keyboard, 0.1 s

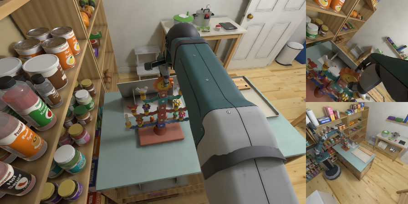R 43 362 437, 6 100 1, -19 0 98, 22, tips 16 21 124, 16 72 125, 7 44 65. Base. Head 86 49. Camera 776, 0 75 66, 100 0 0

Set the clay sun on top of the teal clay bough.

> z29 middle 0 1 3
